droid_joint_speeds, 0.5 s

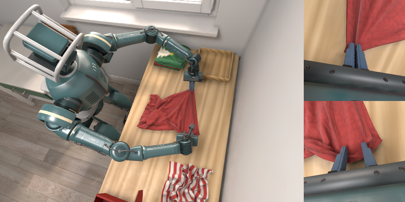R joints 73 10 -86 35 -69 66 -80, 615 -42 18, -1 53 -85, 99 9 5, 33. L joints 71 43 -84 63 -76 67 -70, 569 257 18, 6 -41 -91, -99 -13 0, 3. Torso joints 358. Base. Camera 627 -311 1045, -25 37 -89, 94 29 -14

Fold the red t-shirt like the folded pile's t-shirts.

[-0.03, 0.16, -0.01, 0.30, -0.02, -0.08, 0.14, 0.70, -0.02, 0.03, 0.02, 0.07, 0.02, -0.02, 0.01, 0.97, 0.000, 0.000, 0.000, 0.000]
